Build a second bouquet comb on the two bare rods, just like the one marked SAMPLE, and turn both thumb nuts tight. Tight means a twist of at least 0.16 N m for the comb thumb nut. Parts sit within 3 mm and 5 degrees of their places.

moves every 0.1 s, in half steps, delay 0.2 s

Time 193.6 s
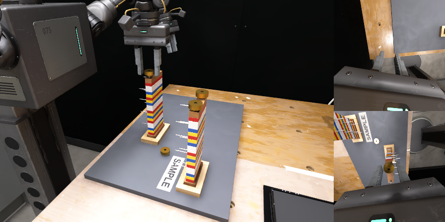C529 R491553397500600500400500501038e458468345 L509561501524595482439500421029e468493569

R500498500500362500500
R500498500500362500500e485482510
R500500500500364500500
R500500500500364500500
R500500500500364500500e485482510
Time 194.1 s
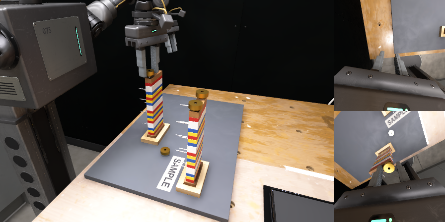C529 R491553398500600500465500406038e455463348 L509561501524596482439500421029e468493569

R500498500500362500500
R500498500500364500500
R500500500500364500500e485482513
R500500500501364501500
R499498499501364501500
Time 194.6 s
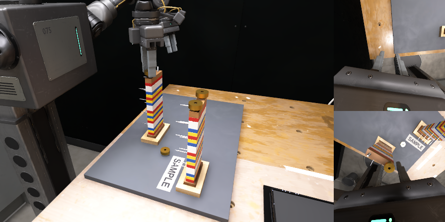C529 R491553398500600500561500420038e452459351 L509561501524595482439500421029e468492569

R500498500500364500500e484484515
R500498500501364499500
R500500500500364500500
R500500500500364500500e495494506
R500500500500366500500
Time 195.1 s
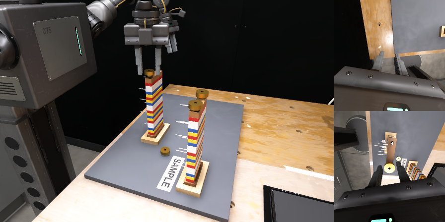C529 R491552398500600500598500519038e448456355 L509561501524596482439500421029e468493569

R500500500501378501500
R499500499500400500479
R500500500500438500500
hold
R500500500
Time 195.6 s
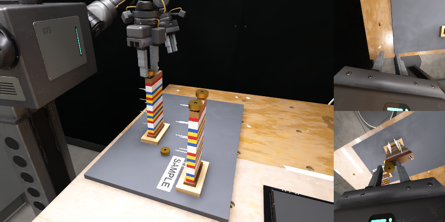C529 R491552398500600500539500592038e447454356 L509561501524596482439500421029e468492569

hold
hold
hold
hold
R500500500500532500500
R500500500500568500500
